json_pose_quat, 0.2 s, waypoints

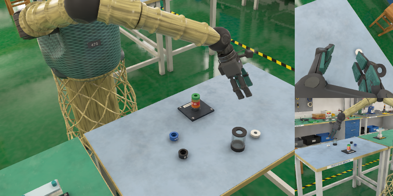R 718 420 158, 32 34 -89, 73 -69 0, 60. Base. Camera 1450 -288 852, -75 31 -59, 44 89 -9
{"arm": {"position": [0.718, 0.420, 0.158], "rotation": [0.096, -0.892, -0.384, -0.218], "gripper": 0.060}, "base": [0.000, 0.000, 0.000]}

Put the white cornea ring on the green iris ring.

{"arm": {"position": [0.715, 0.421, 0.159], "rotation": [0.096, -0.892, -0.384, -0.220]}, "base": [0.022, 0.000, 0.026]}
